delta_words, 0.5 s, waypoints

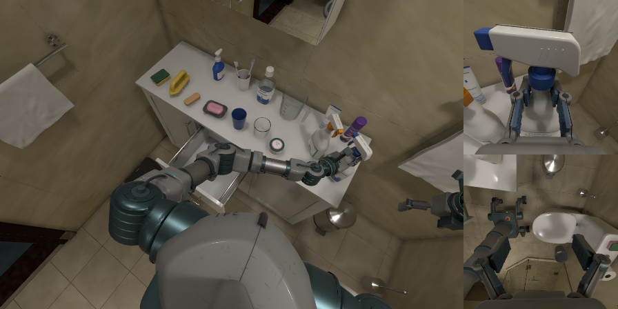R 537 651 98, 0 100 0, 90 0 -44, 96. L 464 757 339, 89 20 42, 42 1 -91, 30. Camera 1821, -1 91 41, 100 1 0

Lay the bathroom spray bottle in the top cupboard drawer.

R left 2 up 1 tipaway 0 L left 119 up 9 near 20 tipnear 2 cw 4 tipleft 14 close 30
